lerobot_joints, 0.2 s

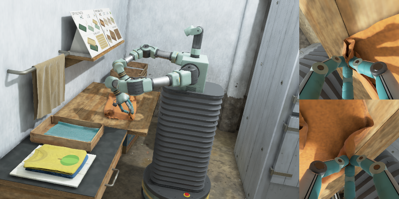R joints 96 16 -119 74 -84 104 5, 454 -105 862, -53 -1 -85, -84 -16 52, 2, tips 0 -9 147, 7 5 148, -7 5 148. L joints 80 38 -95 90 -113 126 18, 391 220 844, -60 -1 -80, 79 16 -60, 1, tips 0 7 147, 7 -6 148, -7 -7 148. Torso joints 329. Base. Camera 106 1920 1593, 9 -93 -35, -98 -14 11
{"right_j1.pos": 95.8, "right_j2.pos": 16.1, "right_j3.pos": -119.1, "right_j4.pos": 74.2, "right_j5.pos": -84.1, "right_j6.pos": 104.1, "right_j7.pos": 5.3, "right_grip.pos": 1, "right_thumb_x.pos": 0.0, "right_thumb_y.pos": -8.6, "right_thumb_z.pos": 147.3, "right_index_x.pos": 7.4, "right_index_y.pos": 5.3, "right_index_z.pos": 148.3, "right_middle_x.pos": -7.0, "right_middle_y.pos": 5.4, "right_middle_z.pos": 148.0, "left_j1.pos": 79.7, "left_j2.pos": 38.2, "left_j3.pos": -95.4, "left_j4.pos": 89.8, "left_j5.pos": -113.2, "left_j6.pos": 125.6, "left_j7.pos": 17.5, "left_grip.pos": 1, "left_thumb_x.pos": 0.0, "left_thumb_y.pos": 6.7, "left_thumb_z.pos": 146.9, "left_index_x.pos": 6.9, "left_index_y.pos": -5.9, "left_index_z.pos": 147.7, "left_middle_x.pos": -7.0, "left_middle_y.pos": -7.1, "left_middle_z.pos": 147.9, "t1.pos": 329.1, "forward.pos": 0.0, "left.pos": 0.0, "turn_left.pos": 0.0}

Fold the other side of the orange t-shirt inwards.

{"right_j1.pos": 95.1, "right_j2.pos": 14.4, "right_j3.pos": -120.0, "right_j4.pos": 70.2, "right_j5.pos": -83.8, "right_j6.pos": 106.3, "right_j7.pos": 2.0, "right_grip.pos": 27, "right_thumb_x.pos": 0.0, "right_thumb_y.pos": 19.6, "right_thumb_z.pos": 128.4, "right_index_x.pos": -27.7, "right_index_y.pos": -16.2, "right_index_z.pos": 116.4, "right_middle_x.pos": 25.6, "right_middle_y.pos": -15.2, "right_middle_z.pos": 117.3, "left_j1.pos": 80.1, "left_j2.pos": 37.3, "left_j3.pos": -96.3, "left_j4.pos": 87.5, "left_j5.pos": -113.0, "left_j6.pos": 126.2, "left_j7.pos": 15.6, "left_grip.pos": 26, "left_thumb_x.pos": 0.0, "left_thumb_y.pos": -21.1, "left_thumb_z.pos": 128.0, "left_index_x.pos": -25.7, "left_index_y.pos": 14.2, "left_index_z.pos": 118.1, "left_middle_x.pos": 26.3, "left_middle_y.pos": 15.6, "left_middle_z.pos": 117.1, "t1.pos": 329.1, "forward.pos": 0.0, "left.pos": 0.2, "turn_left.pos": 0.0}
